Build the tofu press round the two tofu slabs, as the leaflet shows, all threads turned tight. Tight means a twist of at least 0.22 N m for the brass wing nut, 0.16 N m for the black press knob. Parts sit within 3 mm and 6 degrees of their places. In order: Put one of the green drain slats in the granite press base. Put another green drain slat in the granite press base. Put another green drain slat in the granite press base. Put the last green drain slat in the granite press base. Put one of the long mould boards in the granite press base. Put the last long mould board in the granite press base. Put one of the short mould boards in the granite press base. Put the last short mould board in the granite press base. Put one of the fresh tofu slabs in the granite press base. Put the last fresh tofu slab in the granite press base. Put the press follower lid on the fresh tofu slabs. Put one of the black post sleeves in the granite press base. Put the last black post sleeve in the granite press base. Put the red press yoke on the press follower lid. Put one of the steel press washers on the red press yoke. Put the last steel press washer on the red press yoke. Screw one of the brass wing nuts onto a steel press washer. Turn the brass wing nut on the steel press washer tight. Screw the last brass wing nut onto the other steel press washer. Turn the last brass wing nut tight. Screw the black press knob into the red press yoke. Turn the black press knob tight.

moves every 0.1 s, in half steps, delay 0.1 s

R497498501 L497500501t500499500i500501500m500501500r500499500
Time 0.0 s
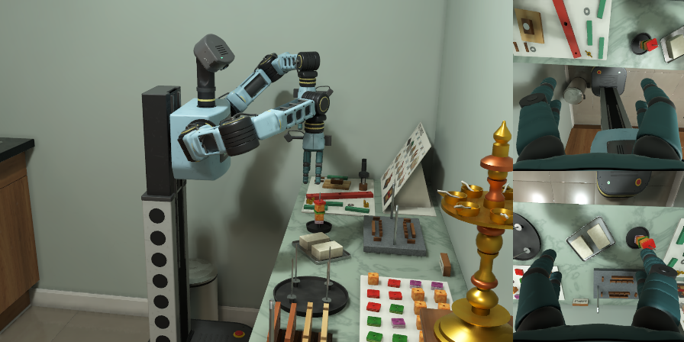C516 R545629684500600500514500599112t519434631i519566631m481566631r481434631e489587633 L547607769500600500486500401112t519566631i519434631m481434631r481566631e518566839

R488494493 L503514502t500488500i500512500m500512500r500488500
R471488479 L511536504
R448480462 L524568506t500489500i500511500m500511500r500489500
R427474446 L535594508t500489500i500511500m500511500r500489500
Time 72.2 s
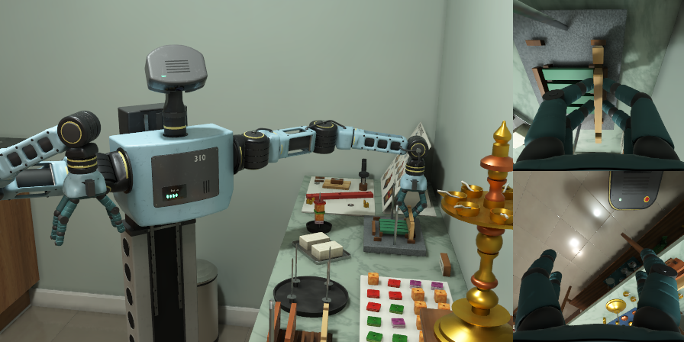C516 R412617542500600500585500552112t519434631i519566631m481566631r481434631e347597562 L629668704498600500598502481005t519510630i519489630m481489631r481510630e554606709

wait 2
Lt500488495i500522489m500523488r500479489
Lt500500501i500499500m500500501r500500501
Lt500502500i500498500m500498500r500502500
Lt500504500i500496500m500496500r500504500
Lt500503499
hold
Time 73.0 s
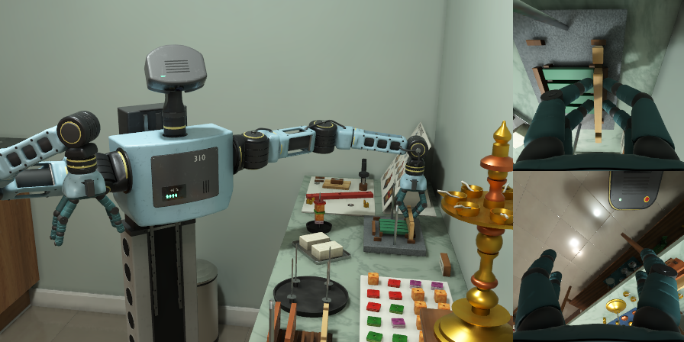C516 R411617542500600500585500552112t519434631i519566631m481566631r481434631e347597562 L629668704498600500598502481011t519513631i519486631m481486631r481513631e554606709

Lt500501500m500498500r500502500
Lt500502501
L497482498i500499500e500504504
L495456497r500501500e495502509
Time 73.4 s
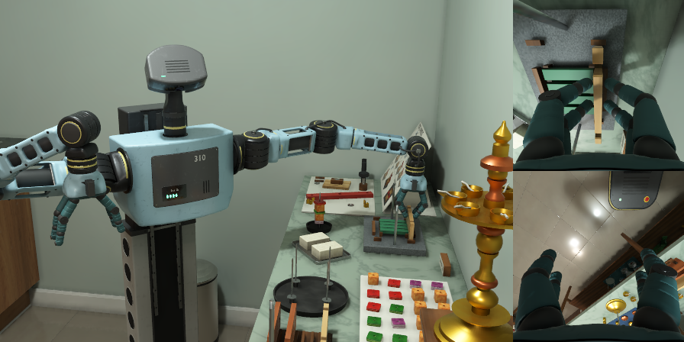C516 R412617542500600500585500552112t519434631i519566631m481566631r481434631e347597562 L629668704498600500598502481015t519516631i519484631m481484631r481516631e554606709

L487428482e490500513
L472406459
L456400432
L442402410
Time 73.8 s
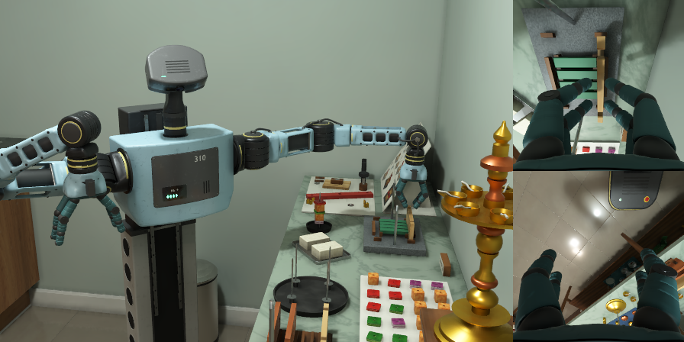C516 R412617542500600500585500552112t519434631i519566631m481566631r481434631e347597562 L627656699498600500598502481017t519516631i519483631m481483631r481517631e553606711

L435416395
L429430385
L426450378497498501500
L422470374e508504493
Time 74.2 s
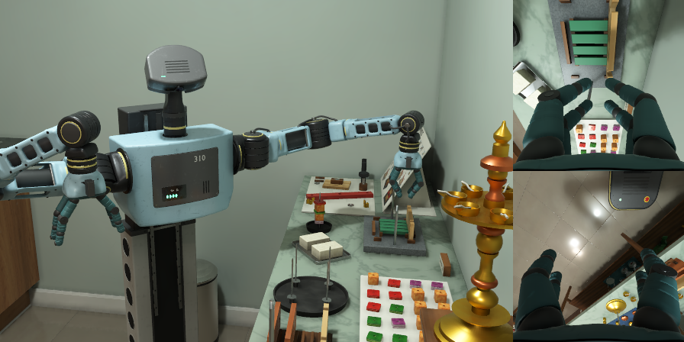C516 R411617542500600500585500552112t519434631i519566631m481566631r481434631e347597562 L616642681499600501598501481017t519516631i519483631m481483631r481517631e550604714

L418488372e512506486
L419500370
L420508368499500502500
L418512367
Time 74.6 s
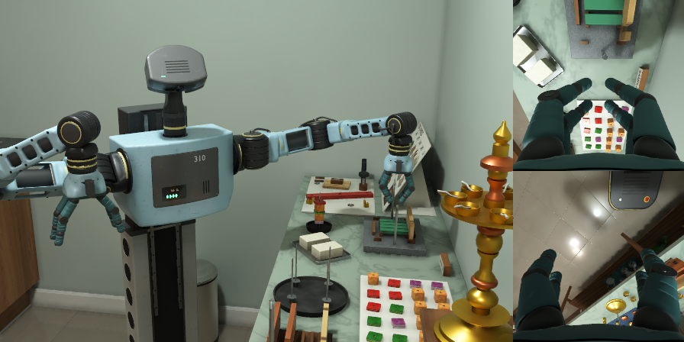C516 R411617542500600500585500552112t519434631i519566631m481566631r481434631e347597562 L604640659500600500598500482017t519516631i519483631m481483631r481517631e552605712

L418514367
L417514369497498501500
L419514370
L418512367
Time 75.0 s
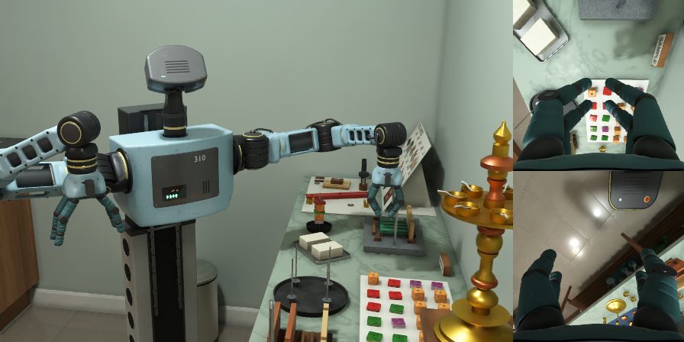C516 R411617542500600500585500552112t519434631i519566631m481566631r481434631e347597562 L591643637500600501598500482017t519516631i519483631m481483631r481517631e557604705

L418514367
L418514367
Re500500500 L420514368e529500390
L419512370e523500385
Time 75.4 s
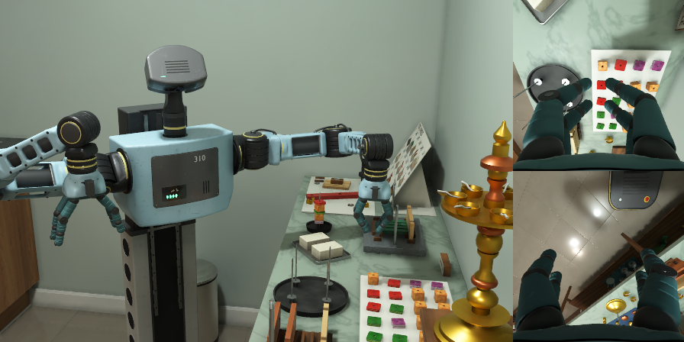C516 R411617542500600500585500552112t519434631i519566631m481566631r481434631e347597562 L578645614500600501598500483017t519516631i519483631m481483631r481517631e564605690

L419512370e514494377
L419512370498498499500e506500375
L420516368e495500366
L420520368
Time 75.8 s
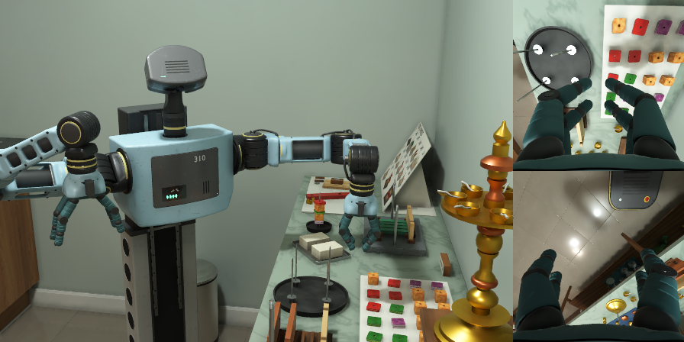C516 R411617542500600500585500552112t519434631i519566631m481566631r481434631e347597562 L565647591500600501599500483017t519516631i519483631m481483631r481517631e568605669

L419528370
L422538374
L423546379
L426550383497498501500
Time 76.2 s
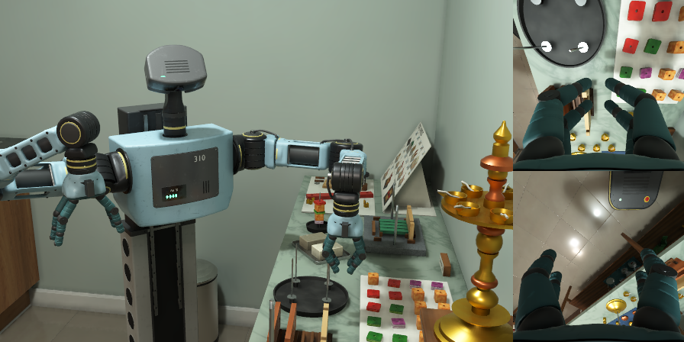C516 R411617541500600500585500552112t519434631i519566631m481566631r481434631e347597562 L552652569500600501599500483017t519516631i519483631m481483631r481517631e564606646

L434548397
L445540414
L462528440
hold
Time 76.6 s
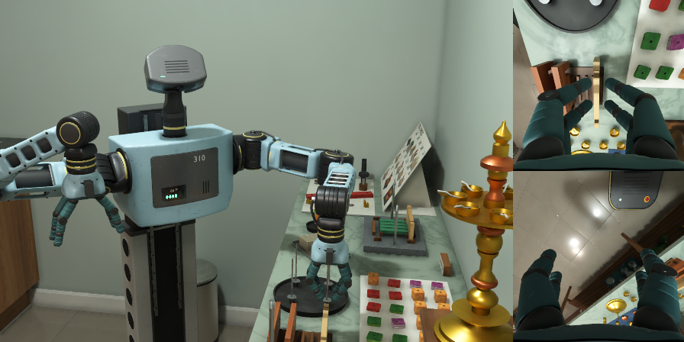C516 R411617541500600500585500552112t519434631i519566631m481566631r481434631e347597562 L542660551500600501599500484017t519516631i519483631m481483631r481517631e554608628

hold
hold
L501500503498500499500
hold
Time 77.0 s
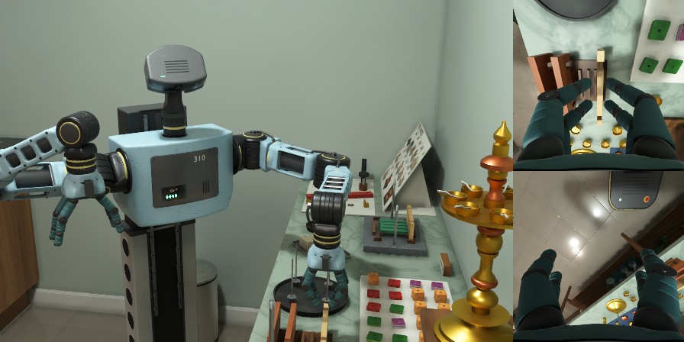C516 R411617542500600500585500552112t519434631i519566631m481566631r481434631e347597562 L540661548500600500599500484017t519516631i519483631m481483631r481517631e551609624

L499500502
hold
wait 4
L503500504
L503500506
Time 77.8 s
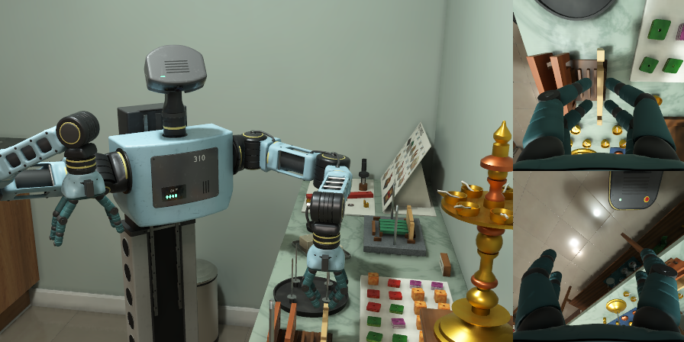C516 R411617541500600500585500552112t519434631i519566631m481566631r481434631e347597562 L540661548500600500599500484017t519516631i519483631m481483631r481517631e551609624

hold
hold
hold
hold
L502514497
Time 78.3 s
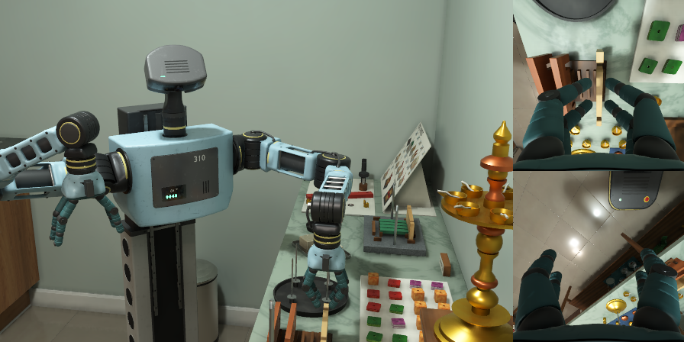C516 R411617541500600500585500552112t519434631i519566631m481566631r481434631e347597562 L540661549500600500599500484017t519516631i519483631m481483631r481517631e552609625

L505528491
L505540491
L503544495
L500542500
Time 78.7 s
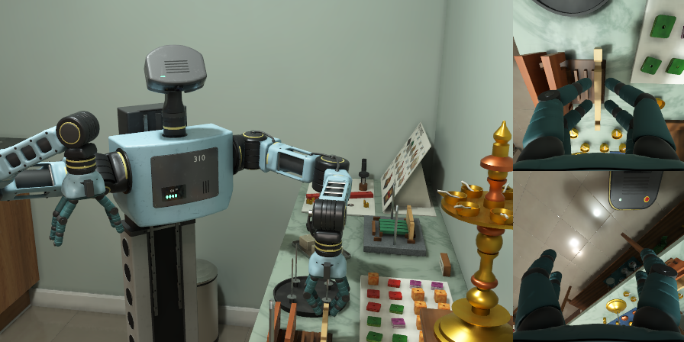C516 R411617541500600500585500552112t519434631i519566631m481566631r481434631e347597562 L541666547500600500599500484017t519516631i519483631m481483631r481517631e551611624

L501538503
L501524503
hold
hold
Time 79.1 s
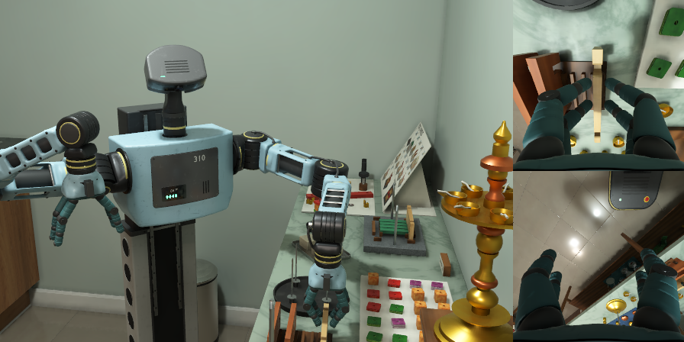C516 R411617541500600500585500552112t519434631i519566631m481566631r481434631e347597562 L541672547500600500599500484017t519516631i519483631m481483631r481517631e550614623

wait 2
Lt500495500i500504500m500506500r500495500
hold
Lt500495500i500504500r500495500
Lt500499500i500504501m500501500r500495500
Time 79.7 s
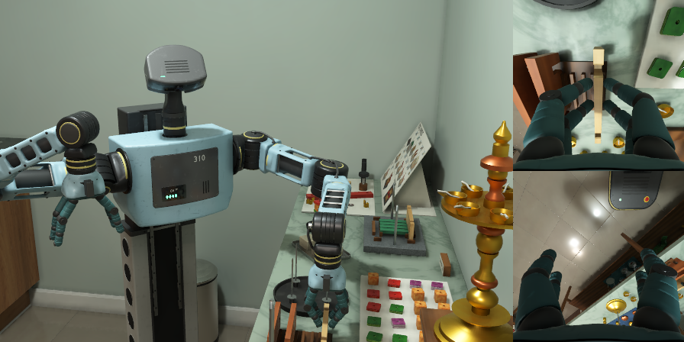C516 R411617541500600500585500552112t519434631i519566631m481566631r481434631e347597562 L541672547500600500599500484011t519513631i519486631m481487631r481514631e550614623

Lt500498500i500501500m500503499r500498500
Lt500488495i500516493m500519491r500483492
Lt500478488i500531481m500533480r500469481
Lt500473482i500539471m500541469r500461470
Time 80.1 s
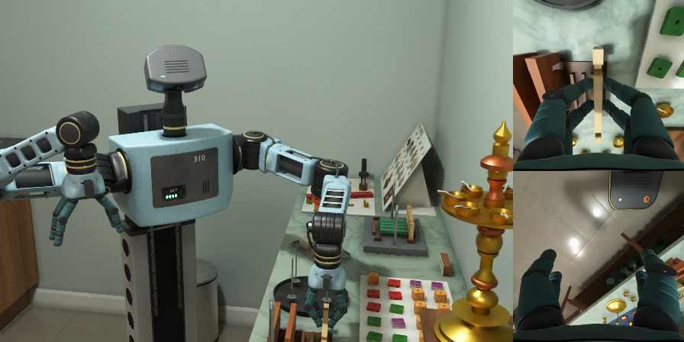C516 R411617541500600500585500552112t519434631i519566631m481566631r481434631e347597562 L541672547500600500599500484008t519511631i519487631m481488631r481512631e550614623

Lt500474483i500538472m500540470r500462471
Lt500475484r500463472
hold
hold
L503468504
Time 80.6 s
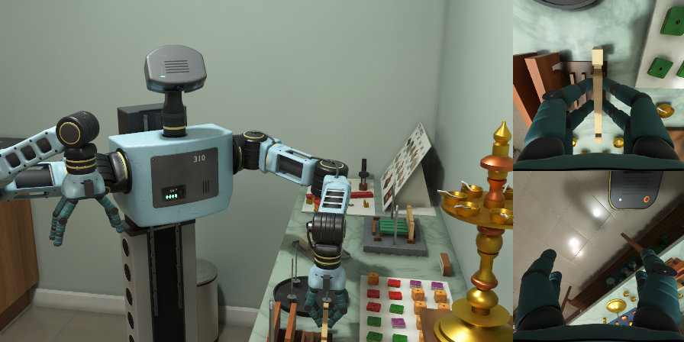C516 R411617541500600500585500552112t519434631i519566631m481566631r481434631e347597562 L541672547500600500599500484005t519510630i519488630m481489631r481510630e550614623

L504438509
L510400526
L518380546
L526372567
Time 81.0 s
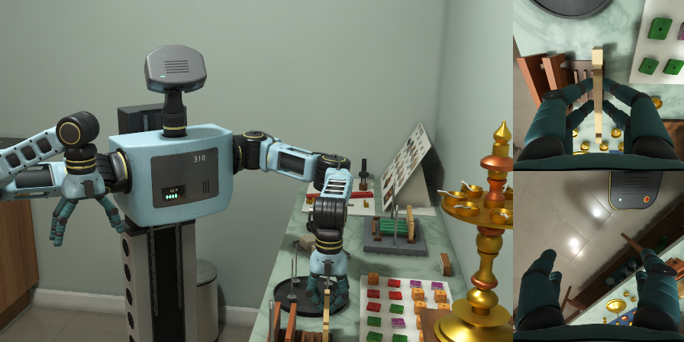C516 R411617541500600500585500552112t519434631i519566631m481566631r481434631e347597562 L542662549501600500599499484005t519509630i519488630m481489631r481510630e552610625

L534374583
L539384598
L544398609
L550428624502502501500
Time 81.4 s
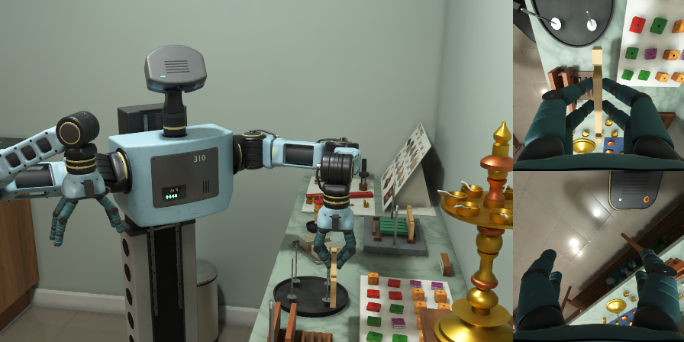C516 R411617541500600500585500552112t519434631i519566631m481566631r481434631e347597562 L547641563501600499599499484005t519509630i519488630m481489631r481510630e559602635

L554458638
L558486647
L558500650t500476485
L558512650
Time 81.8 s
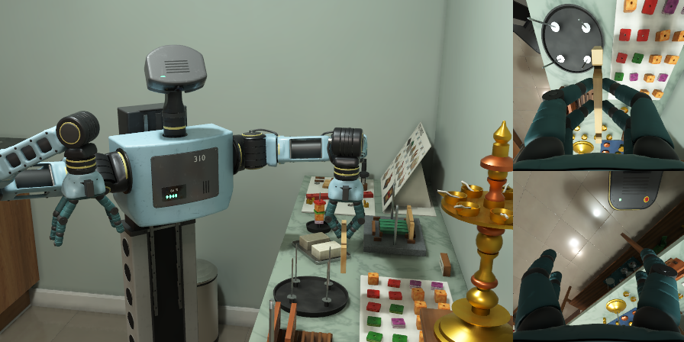C516 R411617541500600500585500552112t519434631i519566631m481566631r481434631e347597562 L556634586501600499599499483005t519509630i519488630m481489631r481510630e566601656

L557518649
L557522649
L557524649
L557524649
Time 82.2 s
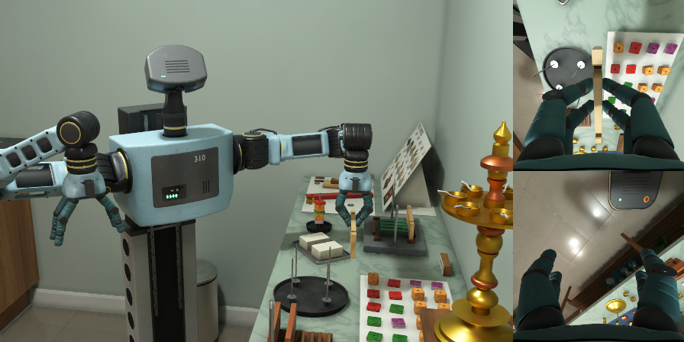C516 R411617542500600500585500552112t519434631i519566631m481566631r481434631e347597562 L566637611501600499599499483005t519510630i519488630m481489631r481510630e566603682

L558524647502502501500
L557524649e437506621
L555524648e428508609
L555524648e426512596
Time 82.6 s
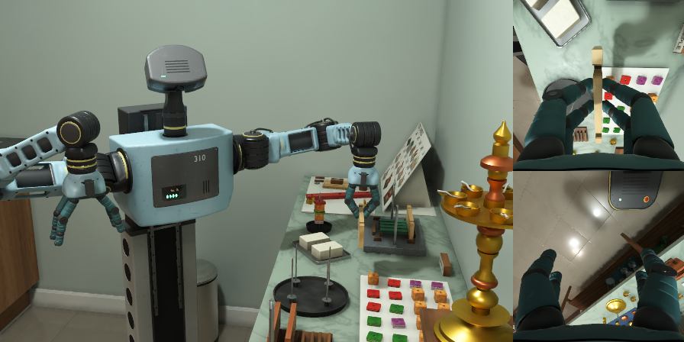C516 R411617542500600500585500552112t519434631i519566631m481566631r481434631e347597562 L576641636500600499598500483005t519510630i519488630m481489631r481510630e557604705

L555524648
L555524648
L558524647
L557524649503502499500e438504550
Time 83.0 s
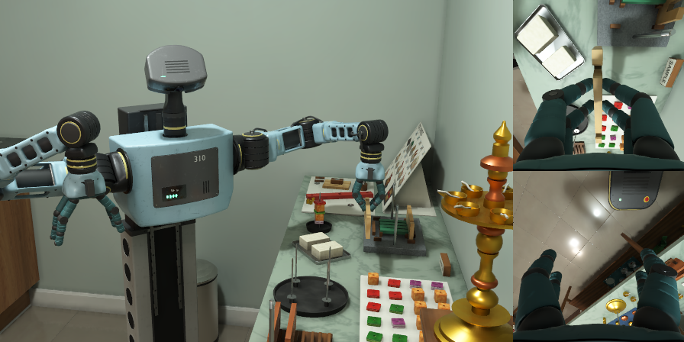C516 R411617542500600500585500552112t519434631i519566631m481566631r481434631e347597562 L585645661500600499598500483005t519510630i519488630m481489631r481510630e543606721

L557524649t499476486i500538471e444504539
L555526648e456504530
L556530646e464502523
L555534643e475502516
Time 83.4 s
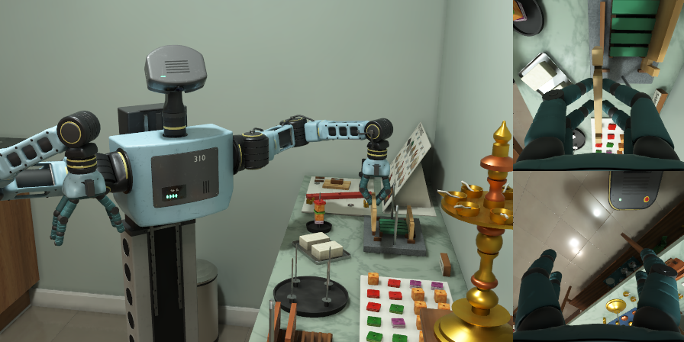C516 R411617542500600500585500552112t519434631i519566631m481566631r481434631e347597562 L595650685499600499598500482005t518510630i519489630m481489631r481510630e534606728

L549540633e485502510
Re501500498 L537548601e494506503
L524554568
L511540534
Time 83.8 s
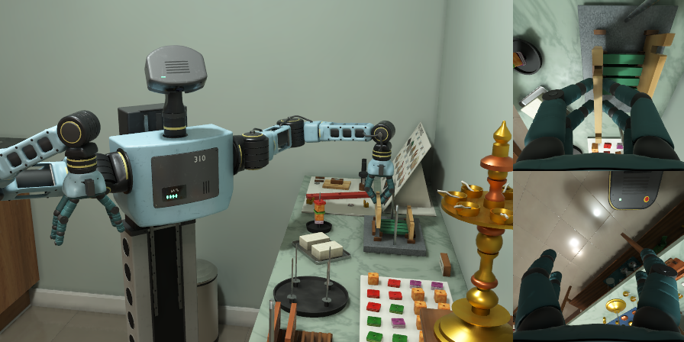C516 R411617542500600500585500552112t519434631i519566631m481566631r481434631e347597562 L603657706499600499598501482005t518510630i519489630m481489631r481510630e531607729

L503522515
hold
hold
hold
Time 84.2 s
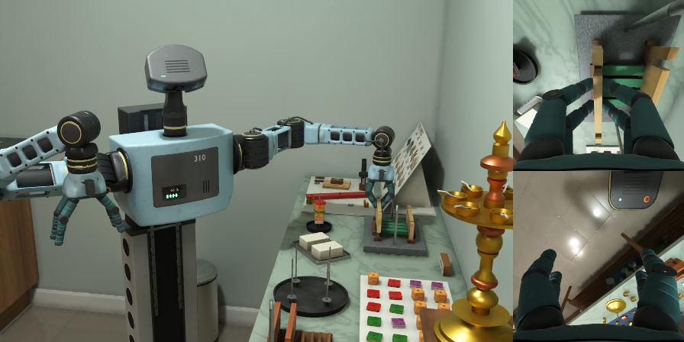C516 R411617542500600500585500552112t519434631i519566631m481566631r481434631e347597562 L604661709500600500598500482005t518510630i519489630m481489631r481510630e530607729

hold
hold
L498498499
hold
L497498498
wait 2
Lt500477487
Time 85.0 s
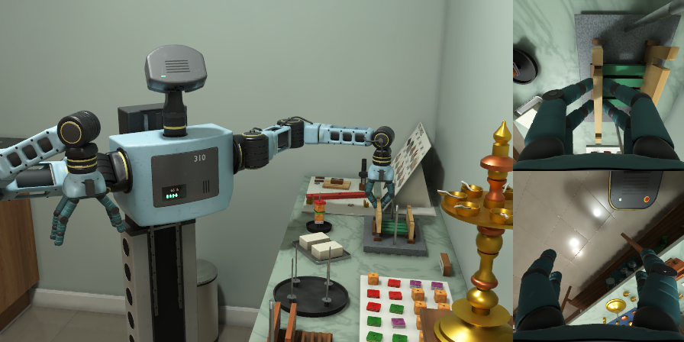C516 R411617542500600500585500552112t519434631i519566631m481566631r481434631e347597562 L604661708500600500598500482005t518510630i519489630m481489631r481510630e530607730

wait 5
L497500501
L495502504500502500500
L495506504
L495510504
L497510501
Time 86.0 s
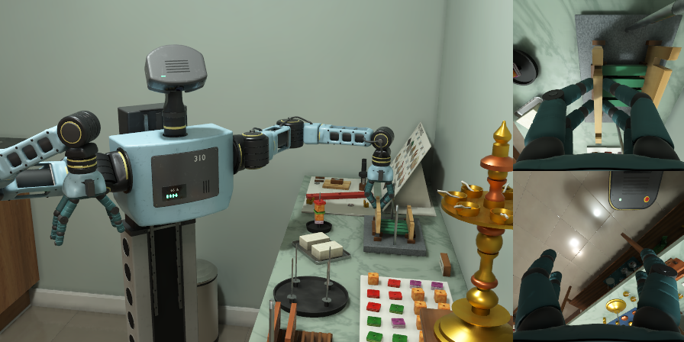C516 R411617542500600500585500552112t519434631i519566631m481566631r481434631e347597562 L603662709500600500598500481005t519510630i519489630m481489631r481510630e530607730

L500510500
L500508500
L503504499
hold
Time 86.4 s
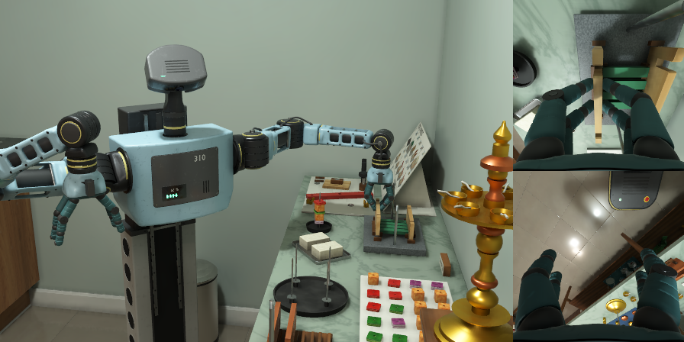C516 R411617542500600500585500552112t519434631i519566631m481566631r481434631e347597562 L603664709500600500598500481005t519510630i519489630m481489631r481510630e530608730

L501500498
L500502500
L499506502
L499506502
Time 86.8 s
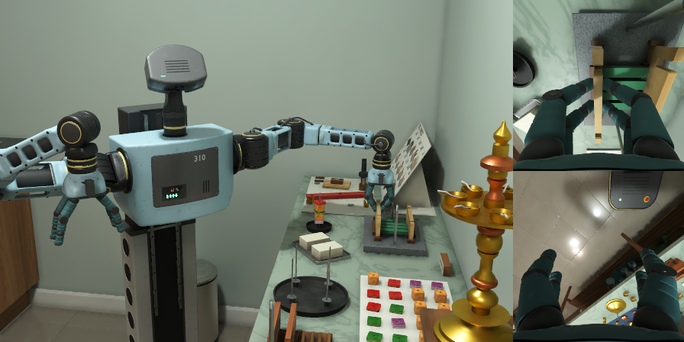C516 R411617542500600500585500552112t519434631i519566631m481566631r481434631e347597562 L604665709500600500598500481005t519510630i519489630m481489631r481510630e530608729

L497508501
L497510501
L497510501
L497510501
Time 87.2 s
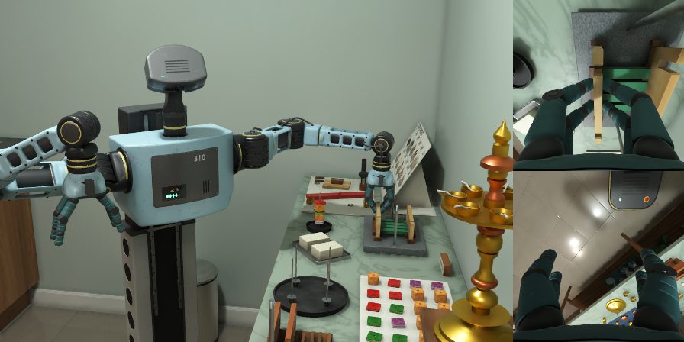C516 R411617542500600500585500552112t519434631i519566631m481566631r481434631e347597562 L604666709500600500598500481005t519510630i519489630m481489631r481510630e530608729

L497510501
L498508499i500538470
hold
hold
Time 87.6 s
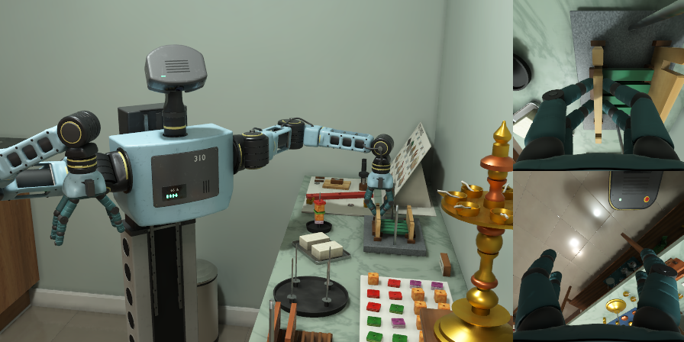C516 R411617542500600500585500552112t519434631i519566631m481566631r481434631e347597562 L604668709500600500598500481005t519510630i519489630m481489631r481510630e530608729

hold
Lt500488495i500522488m500523488r500479489
Lt500499500i500500501m500499500r500499500
Lt500502500i500498500m500498500r500502500
Lt500504500i500496500m500496500r500504500
hold
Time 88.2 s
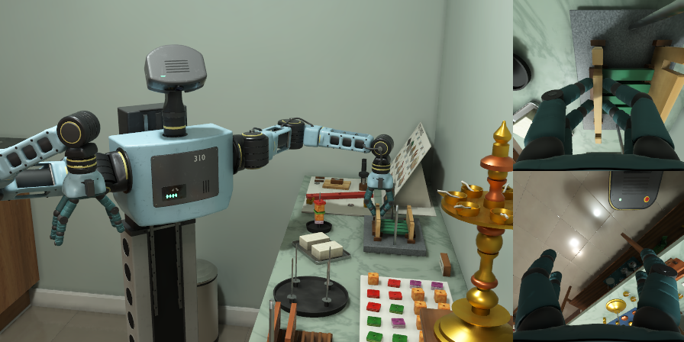C516 R411617542500600500585500552112t519434631i519566631m481566631r481434631e347597562 L603668709500600500598500481010t519512631i519486631m481486631r481513631e530608729

hold
Lm500498500r500502500
Lt500501500
L497484501t500502500
L497458498i500499500r500501500e496498503
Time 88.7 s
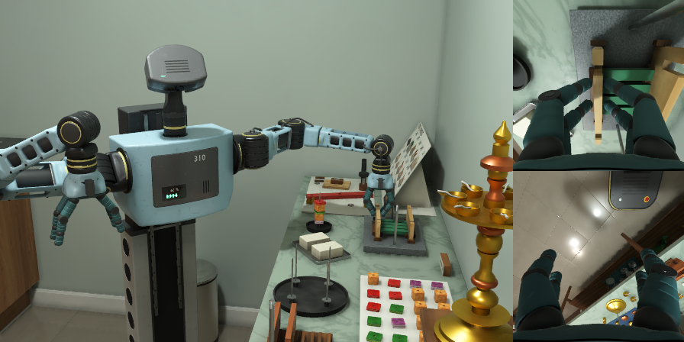C516 R411617542500600500585500552112t519434631i519566631m481566631r481434631e347597562 L604668709500600500598500481015t519515631i519484631m481484631r481516631e530608729

L487434479e494496503
L471420449499500502500e496494503
L455422417e503492499
L443436393501500503500e506494497
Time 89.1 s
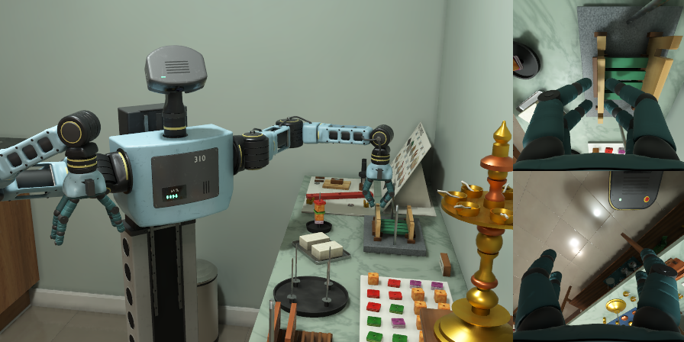C516 R411616542500600500585500552112t519434631i519566631m481566631r481434631e347597562 L601658704500600500598500481017t519517631i519483631m481483631r481517631e529607730

L436454377501500503500e512496495
L431470370500500504500e523498488
L428480366e532498484
L427486365499500506500e540500477
